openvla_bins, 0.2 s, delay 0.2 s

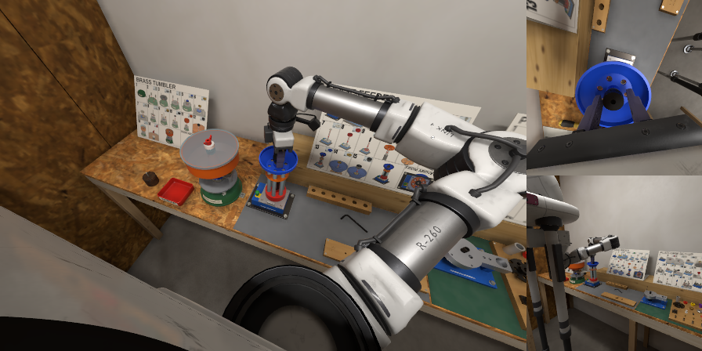R 47 -55 594, -1 64 77, 11 77 -63, 42. Base. Camera 662, 0 -64 -77

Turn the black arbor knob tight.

128 128 128 128 72 62 98 128 128 128
